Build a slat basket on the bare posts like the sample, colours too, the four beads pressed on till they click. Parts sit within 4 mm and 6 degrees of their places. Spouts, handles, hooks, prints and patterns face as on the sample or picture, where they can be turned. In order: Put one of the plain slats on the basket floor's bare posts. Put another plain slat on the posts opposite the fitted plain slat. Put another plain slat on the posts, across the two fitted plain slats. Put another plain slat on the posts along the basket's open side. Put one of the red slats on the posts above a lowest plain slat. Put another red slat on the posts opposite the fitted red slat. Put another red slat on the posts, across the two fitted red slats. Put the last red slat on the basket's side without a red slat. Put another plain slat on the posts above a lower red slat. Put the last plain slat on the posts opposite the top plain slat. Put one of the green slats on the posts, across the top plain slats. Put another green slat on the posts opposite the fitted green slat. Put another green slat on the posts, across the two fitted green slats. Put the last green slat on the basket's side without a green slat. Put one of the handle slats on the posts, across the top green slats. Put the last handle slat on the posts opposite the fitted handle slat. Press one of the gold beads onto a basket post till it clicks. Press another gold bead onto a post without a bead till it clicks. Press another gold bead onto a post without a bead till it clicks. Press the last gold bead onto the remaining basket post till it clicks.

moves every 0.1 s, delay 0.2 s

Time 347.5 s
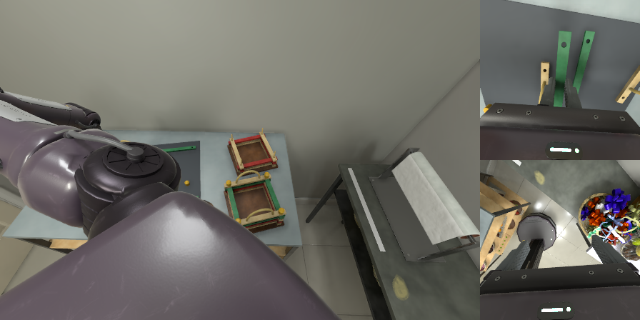C552 R618572219500600500564500423110e576493156 L384653356500600500481500598015e399531301 E550552

L553490507500499500500e501499503
L555494507500499500500e501504507
L555496506500499500500
L555497505500499500500
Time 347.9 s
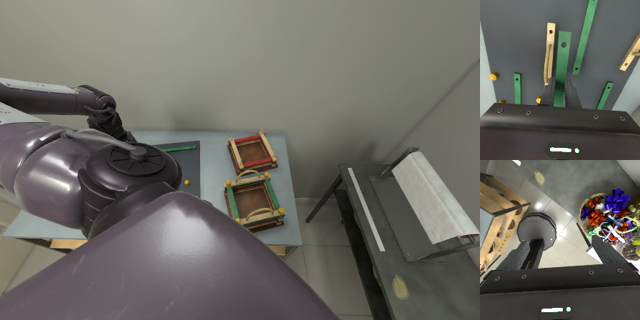C552 R618572219500600500564500423110e576493156 L407647359500600500480500598015e399530301 E550552

L554497505500498499500
L554497506
L555497506500499500500
L555497506500499500500
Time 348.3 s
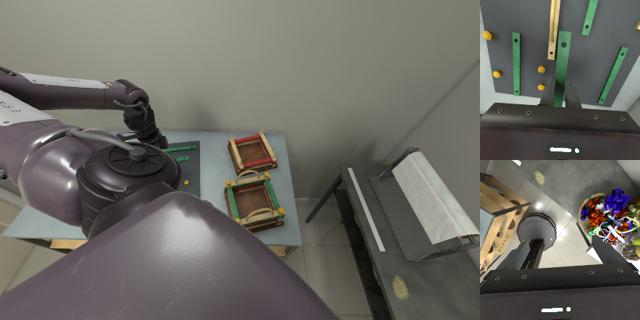C552 R618572219500600500564500423110e575493156 L431645362501600500477500597015e402534310 E550552

L554497506500499500500
L554497506500499500500
L554497506
L554497506500499500500
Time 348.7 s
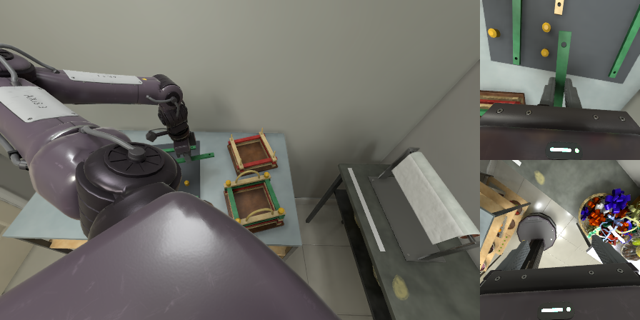C552 R618572219500600500564500423110e575493156 L456644365500600500476500597015e409541323 E550552

L554497506
L555498506500499499500
L554498506501498500500
L554498505
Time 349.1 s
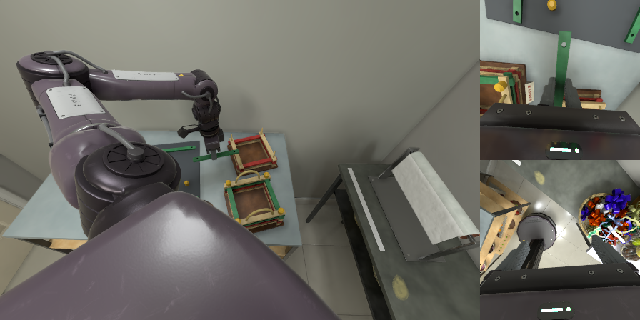C552 R618572219500600500564500423110e575493156 L480643369500600500475500597015e422550337 E550552

L554498506500499500500e544515523
L551499505e544511519
L546499505e542506515
L530504502e530504509
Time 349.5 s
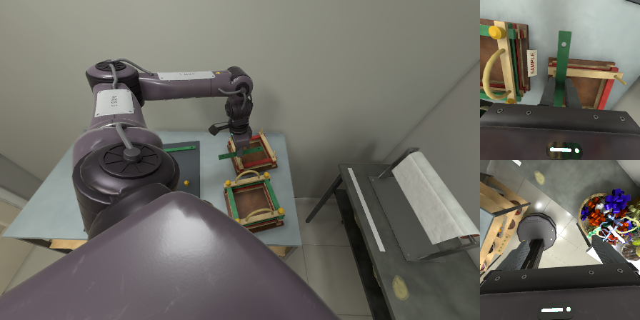C552 R618572218500600500564500423110e575494155 L504643372500600500472500596015e441557347 E550552

L514507501e516502504
L503505499
L499501499
hold
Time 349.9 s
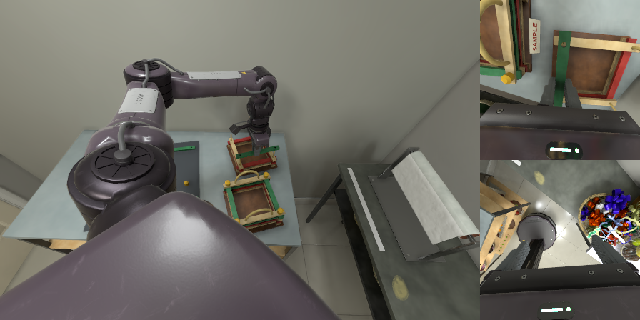C552 R618572218500600500564500423110e574493155 L516645373500600500472500596015e448558349 E550552

hold
L500502499500499500500
L499505498
L499506498
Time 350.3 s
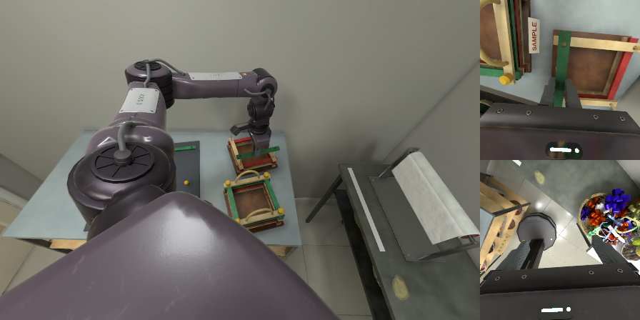C552 R618572218500600500564500423110e575493155 L516646373500600500472500596015e449559349 E550552

L499508499
L499519499
L499528499
L499521499
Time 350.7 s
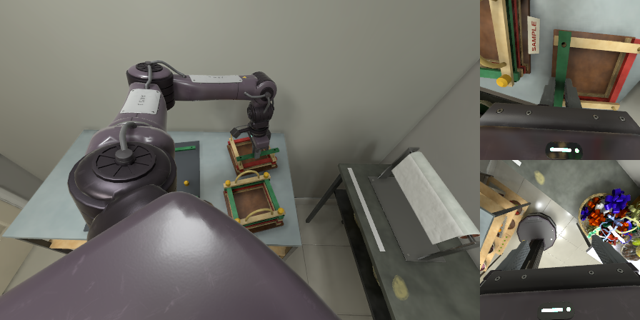C552 R618572218500600500564500423110e575494155 L516650373500600500472500596015e450560349 E550552

L500509499501500499510
L500502499
L499499498500500500500
hold
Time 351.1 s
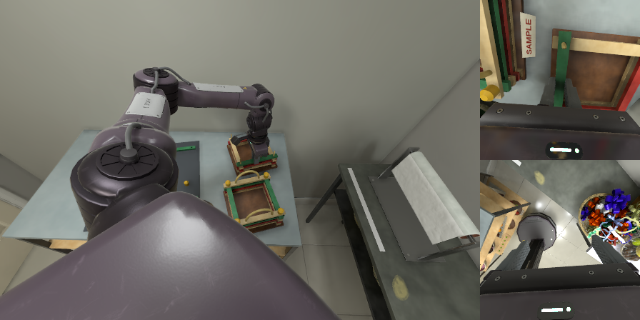C552 R618572218500600500564500423110e574493155 L516658373501600501472500596015e450562349 E550552

hold
hold
hold
hold
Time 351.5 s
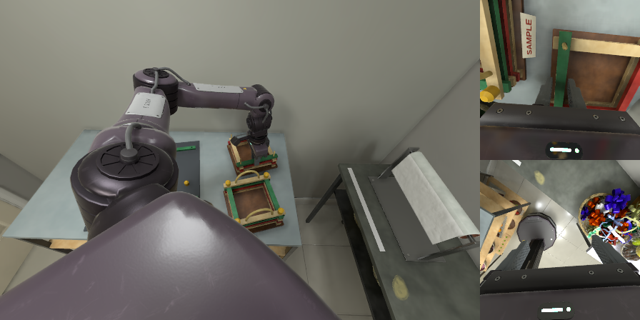C552 R618572218500600500564500423110e575494155 L516658373500600500472500596025e450562349 E550552

L499491499
L498481500
L491470502
L480465504
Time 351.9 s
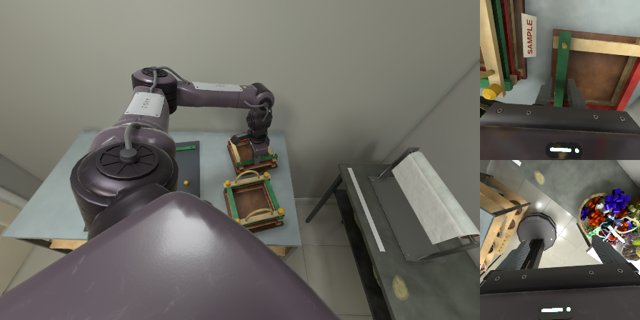C552 R618572218500600500564500423110e574493155 L515654373501600500472500596025e449561349 E550552

L465476508500501500500
L453491512500502500500
L449500514500502500500
L449504514500502500500
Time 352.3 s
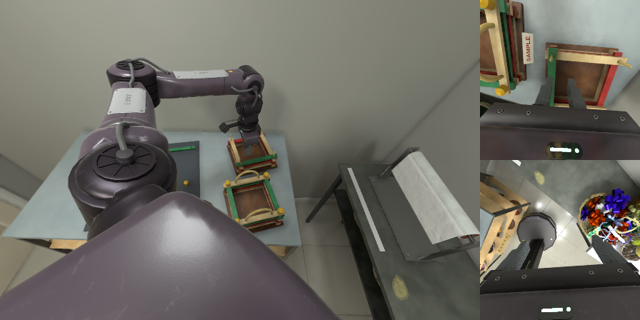C552 R618572218500600500564500423110e574494155 L501644377501600501473500596025e437556346 E550552

L449506513500503500500
L450507512
L450508513500502500500
L450509513500502500500
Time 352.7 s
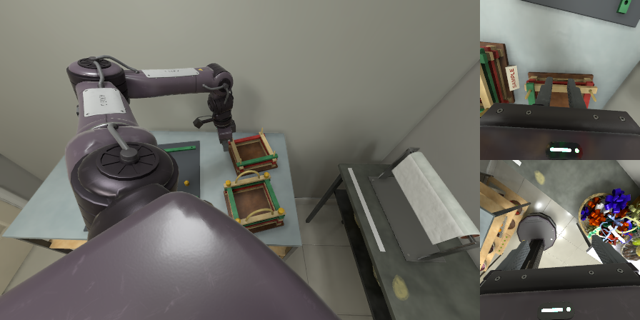C552 R618572218500600500564500423110e575493155 L479647383501600500476500597025e425552339 E550552

L450510513500502500500
L450510513501502500500
L450511513501502501500
L450511512500502501500
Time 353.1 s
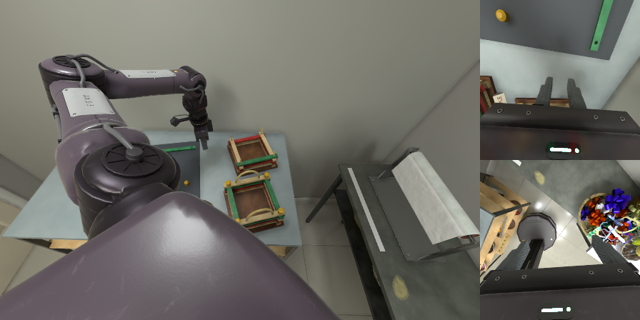C552 R618572218500600500564500423110e575493155 L457651389501600500480500598025e419549334 E550552

L452511512500502500500
L452512512501502500500
L456513511501502500500
L462512509
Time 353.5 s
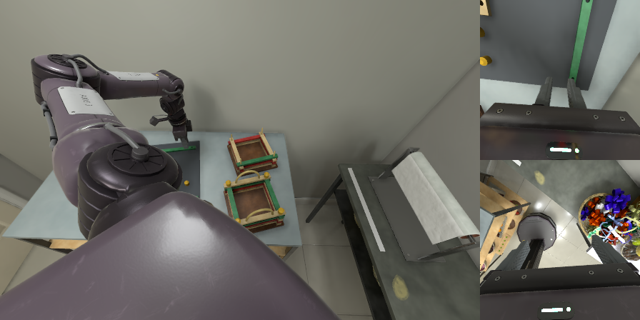C552 R618572218500600500564500423110e575493155 L435657395500600500483500599025e418549333 E550552

L474510506500501500500
L486507503
L494503501
hold
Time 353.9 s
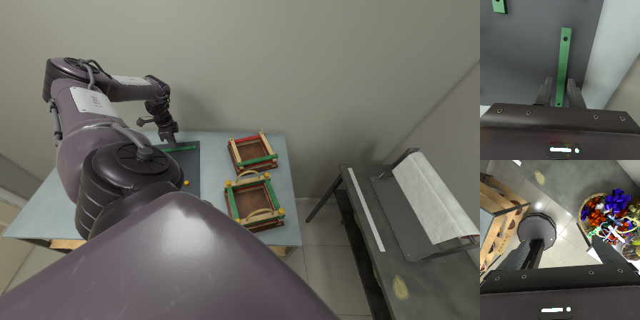C552 R618572218500600500564500423110e575493155 L422662399501600500485501599025e421551335 E550552

hold
L500499498
L500501498
L500509498
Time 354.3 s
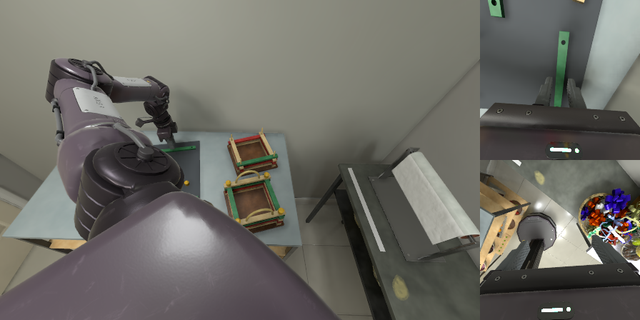C552 R618572218500600500564500423110e575494155 L422662399501600500485500599025e421551336 E550552

L501517498
L501518499501500501500
L500514499
L500507498
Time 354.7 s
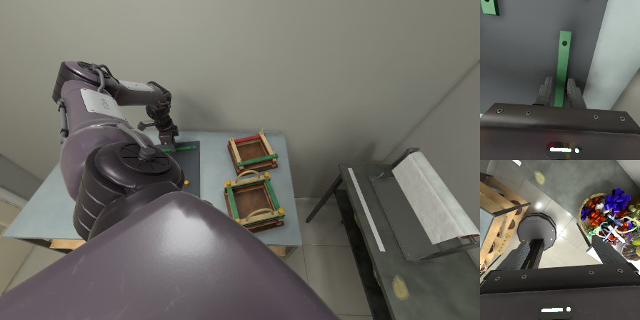C552 R618572218500600500564500423110e575493155 L422669399500600500485500599025e423554337 E550552

hold
hold
L500498499500500500474
L500499499
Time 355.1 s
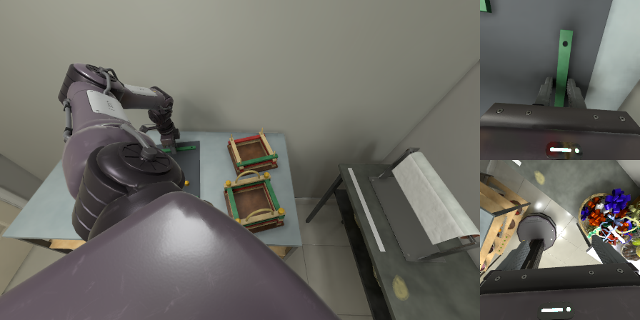C552 R618572218500600500564500423110e575493155 L422671399500600501485499599025e423555338 E550552

hold
hold
hold
hold
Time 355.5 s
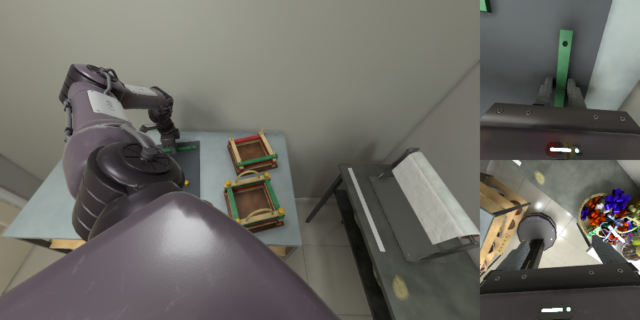C552 R618572218500600500564500423110e575493155 L422671399500600500485500599016e424555338 E550552

hold
hold
L500489499
L501478499
L508466499500499499500
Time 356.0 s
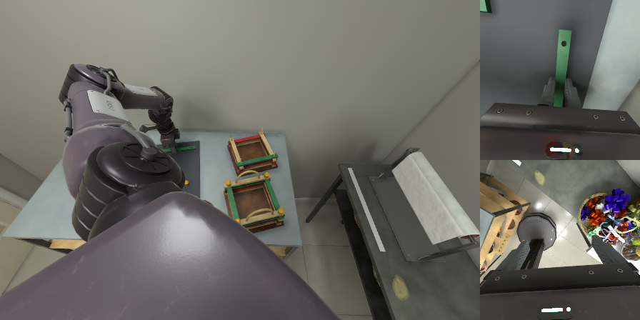C552 R618572218500600500564500423110e575493155 L422669399500600500485500599015e423554337 E550552

L516458500500498500500
L529459502500498500500
L540466503500498500500
L547475504500498500500
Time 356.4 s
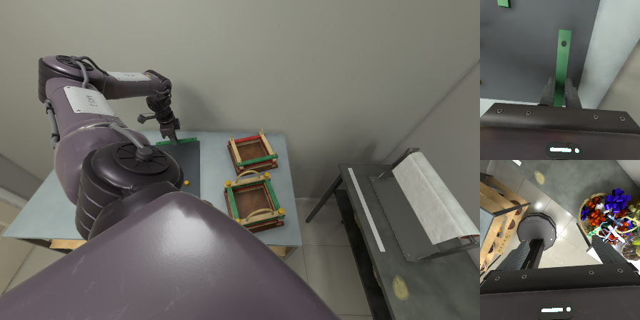C552 R618572218500600500564500423110e575493156 L430653400500600501483499598015e419549334 E550552

L550483504500498500500
L552488504499497500500
L552490504
L553492504500498500500
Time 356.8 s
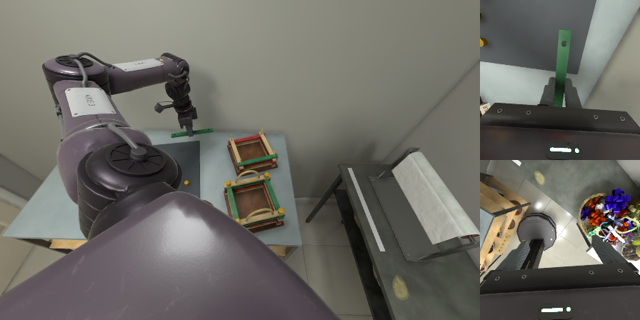C552 R618572218500600500564500423110e575493156 L451645402500600500479500598015e423551338 E550552

L553495504501497500500
L554497504
L554498505500498500500e540509517
L553499504500497500500
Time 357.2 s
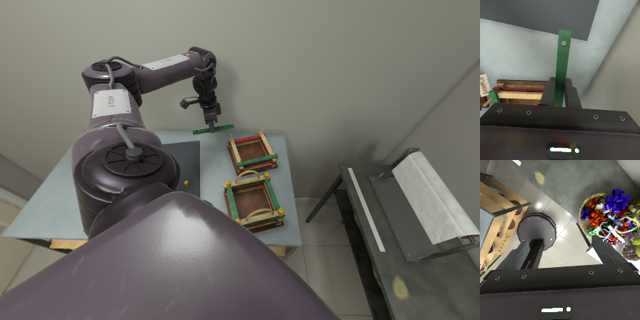C552 R618572218500600500564500423110e575493155 L475643405500600501476499597015e436557345 E550552

L552499504
L548501503500499500500e546504510
L541502503500498500500e542499506
L526505502501499499500e528501504
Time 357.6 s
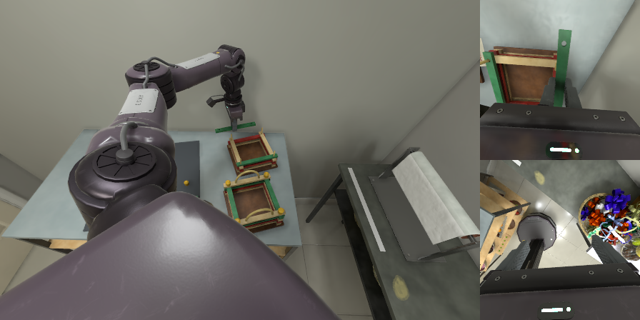C552 R618572218500600500564500423110e574493155 L498643407499600500473500596015e454559350 E550552

L511508500
hold
L499501498
hold
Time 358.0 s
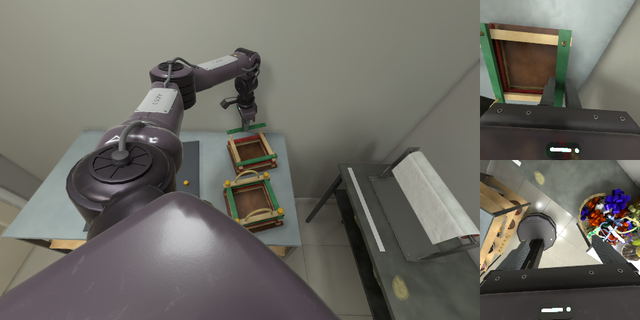C552 R617572218500600500564500423110e574493155 L505646408500600501472499596015e461560351 E550552

hold
hold
hold
hold
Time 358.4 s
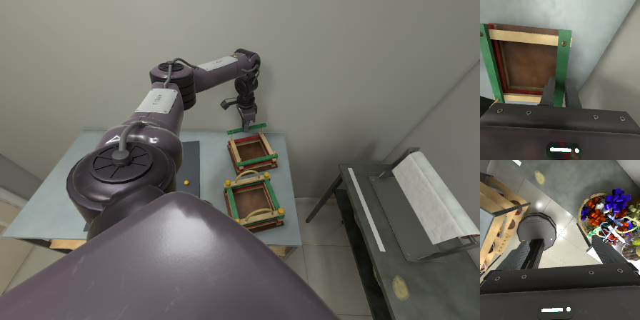C552 R618572218500600500564500423110e574493155 L505646408500600501472499596015e461560351 E550552

L500499498
hold
hold
hold
L500500499
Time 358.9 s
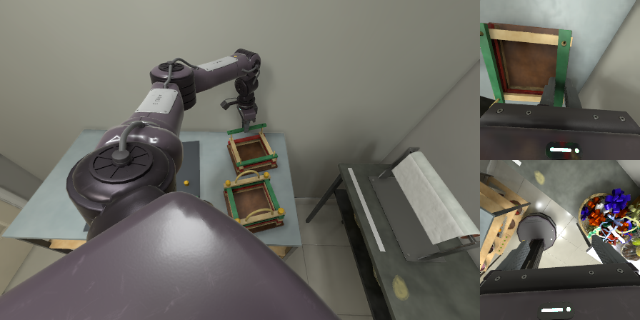C552 R618572218500600500564500423110e574493155 L506646408500600501472499596015e461560351 E550552

L500502500499500500500
L500505500
L500509499
L499520498
L500527499
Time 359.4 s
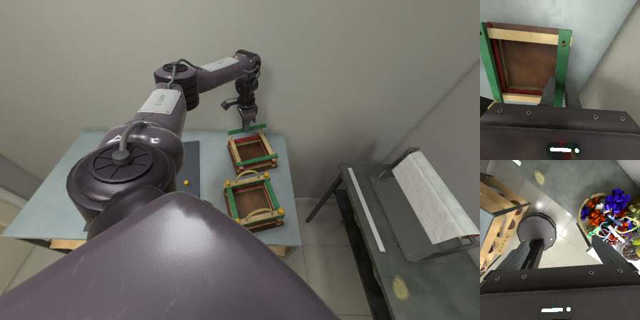C552 R618572218500600500564500423110e574493155 L506648408500600500472501596015e464561351 E550552

L499521499
L500509499501501500510
hold
L499499498500500500500
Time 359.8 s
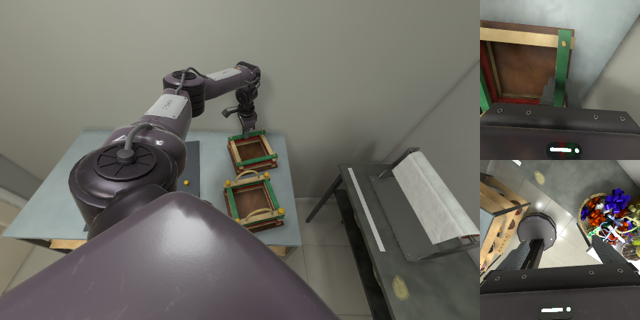C552 R618572218500600500564500423110e574493155 L506658408500600500472500596015e466565350 E550552

hold
hold
hold
hold
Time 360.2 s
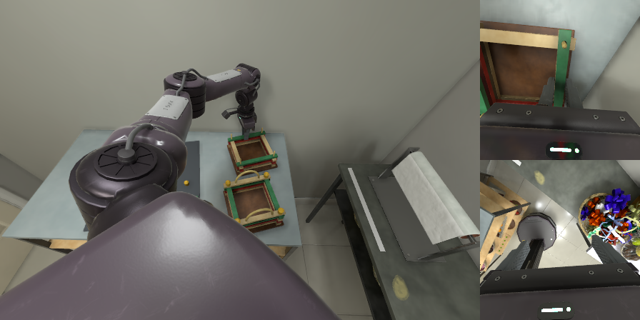C552 R618572218500600500564500423110e574493155 L506658408500600500472500596025e466565350 E550552

hold
L499490498
L498480498
L490470495
L479466491
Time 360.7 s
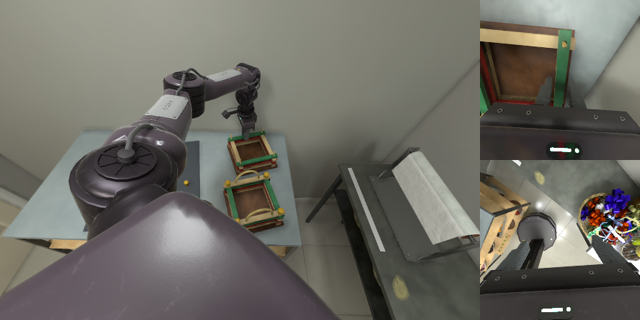C552 R618572218500600500564500423110e574493155 L506655408500600500472500596025e464563351 E550552

L464475487500501500500
L454489483500502500500
L449497482500502500500
L449500482
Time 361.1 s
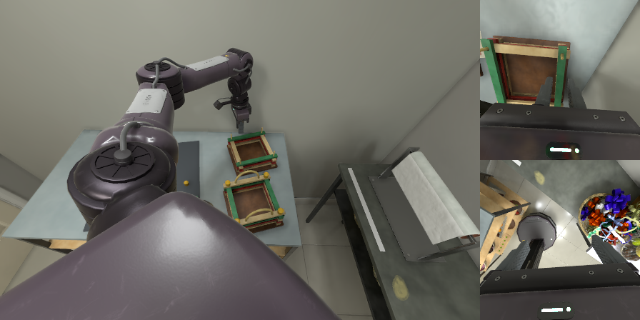C552 R617572218500600500564500423110e574493155 L494644404500600500473500596025e445558348 E550552

L451502482500502500500
L451504482
L450505482499502500500
L450505482
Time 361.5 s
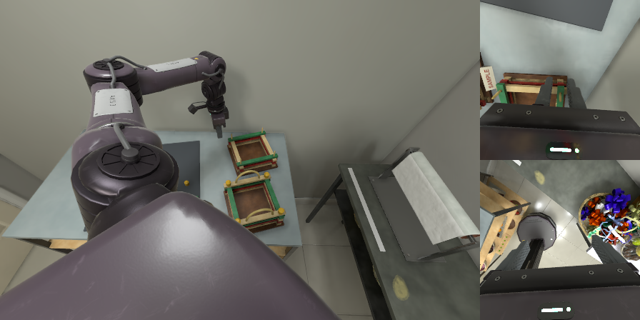C552 R618572218500600500564500423110e575493155 L472645397500600501476499597025e426553340 E550552

L450505482500502500500
L450506482
L451506483500501500500e479488479
L451506483500502500500
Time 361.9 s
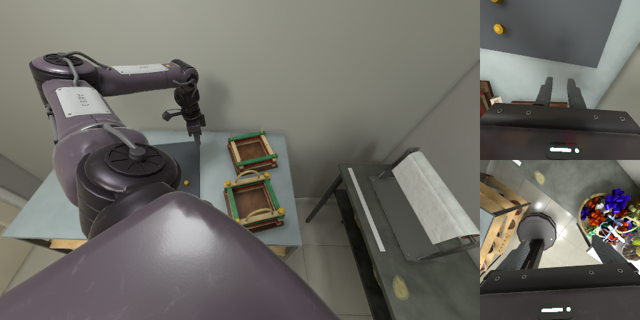C552 R618572218500600500564500423110e575493155 L449647389500600500479500598025e415545330 E550552

L451507482
L449508482500502500500
L450507482
L451507482500502500500
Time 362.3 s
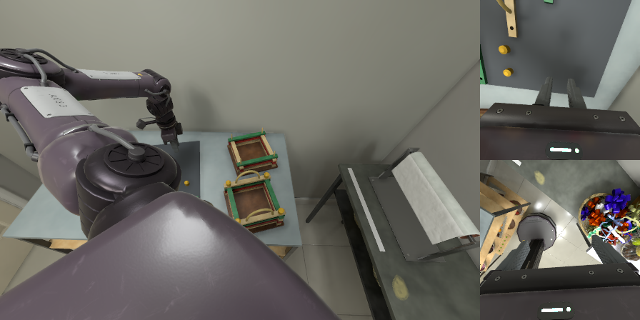C552 R618572218500600500564500423110e575494156 L427651382500600500481500598025e408540321 E550552

L451508483
L451509483501501500500
L451509482501502500500e494499490
L452509483
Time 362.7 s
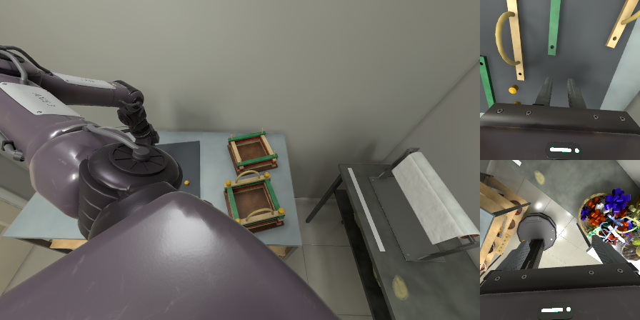C552 R618572219500600500564500423110e576493156 L405655375500600500483500599025e405537316 E550552

L455509484500501500500
L462509486
L474508491
L485506495
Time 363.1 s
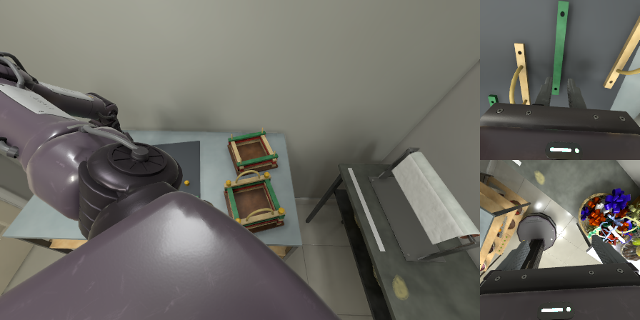C552 R618572219500600500564500423110e576493156 L385660368500600500486500599025e404538315 E550552

L493503497500501501500
hold
L500499498
hold
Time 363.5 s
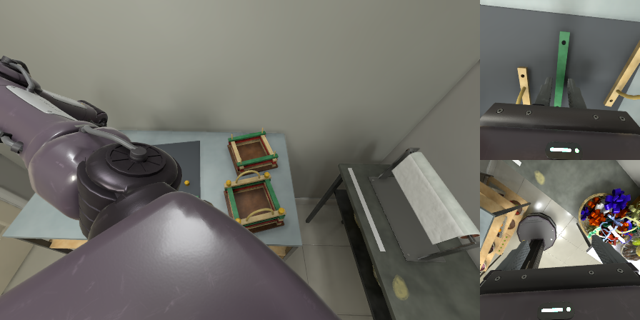C552 R618572219500600500564500423110e576493156 L379662366500600500487500599025e404539316 E550552

L500501499
L500509499501499499500
L501518499
L501518499
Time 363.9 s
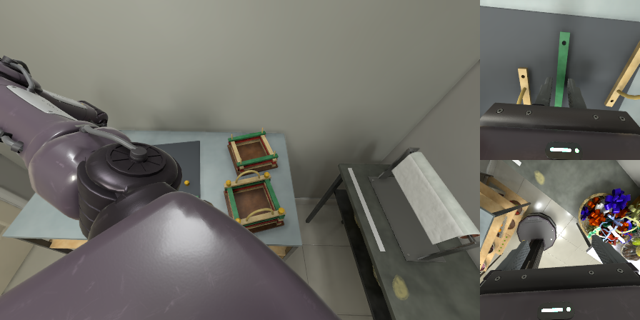C552 R618572219500600500564500423110e576493156 L379663366500600500487500599025e404540316 E550552

L501514500
L500507499
hold
hold
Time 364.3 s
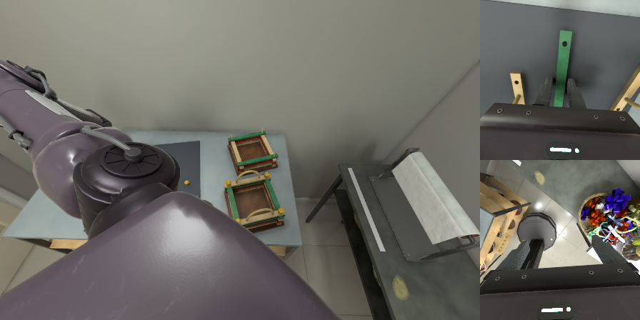C552 R618572219500600500564500423110e576493156 L379671366501600500486500599025e406545319 E550552

L500499499500500500474
hold
L500499499
hold
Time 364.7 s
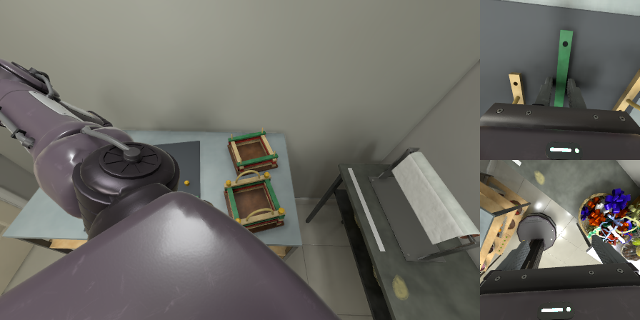C552 R618572219500600500564500423110e576493156 L379671366501600500486500599025e406545320 E550552

hold
hold
hold
hold
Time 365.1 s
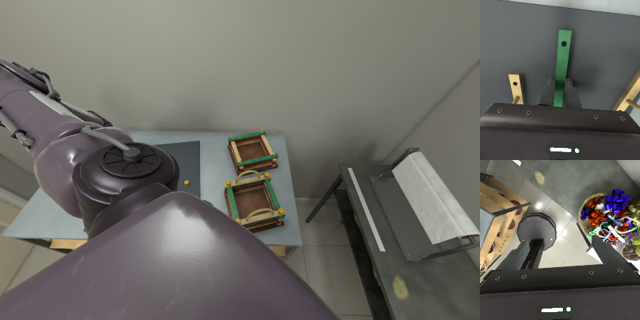C552 R618572219500600500564500423110e576493156 L379671366501600500486500599015e406545319 E550552

L500490499
L503479499
L515470501500504500500
L531466505500509500500
L542470508500512500500
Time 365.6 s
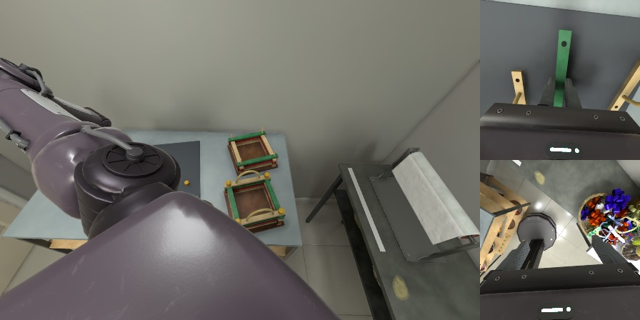C552 R618572219500600500564500423110e576493156 L381665366500600500487500599015e404539316 E550552

L549479509500514500500e501489497
L552485510500515500500e502495501
L553488511500515499500e504499506
L553491510500515499500e505501509
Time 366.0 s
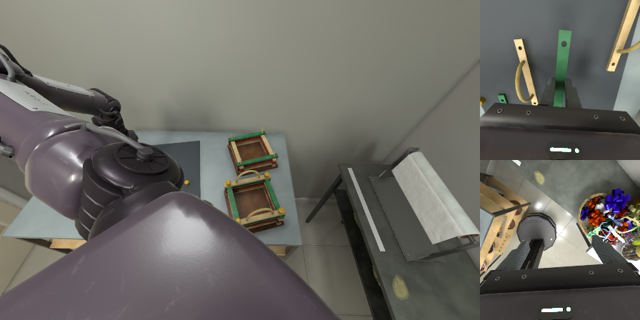C552 R618572219500600500564500423110e575493156 L400653370500600501506499600015e404532314 E550552

L553492509500515500500e506505512
L553492510500515500500
L554493510500516500500
L554494510500516500500
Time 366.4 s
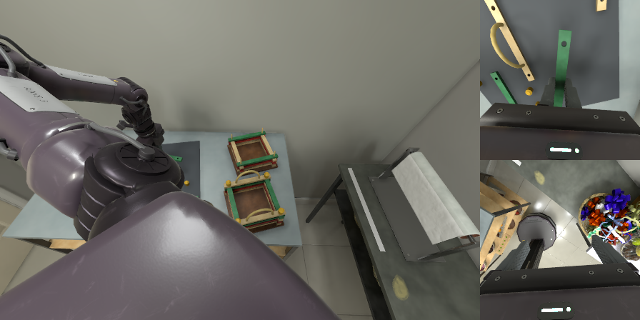C552 R618572219500600500564500423110e575493156 L424649375500600501529499596015e407534319 E550552

L553495510500515500500
L553496510500515500500
L553496510500515499500
L554495510500515499500
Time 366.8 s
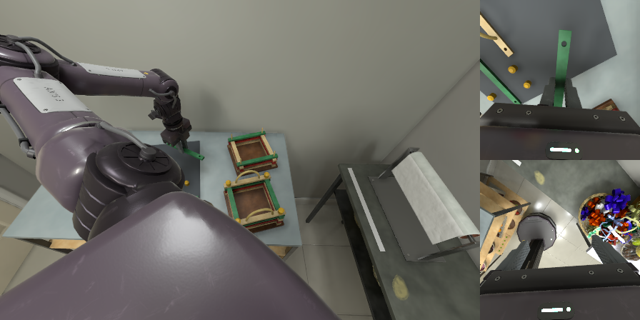C552 R618572219500600500564500423110e575493156 L447647380500600500552500586015e413541328 E550552

L554495510500515500500
L554496510500515500500
L554496510501515500500
L553496510501515500500
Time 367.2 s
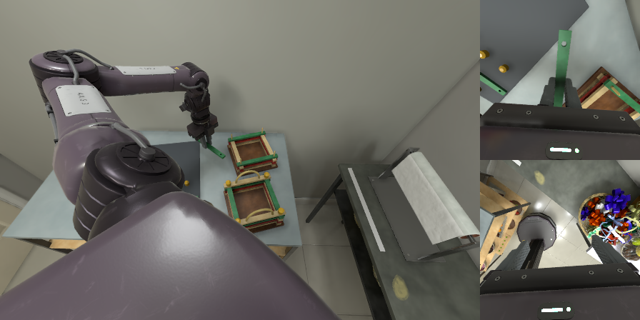C552 R618572218500600500564500423110e575493156 L472646385501600499570500571015e424552338 E550552

L553496510500515500500e545520521
L554497510500515500500e547513518
L554496510501515500500e551504517
L554497509501514500500e555497515
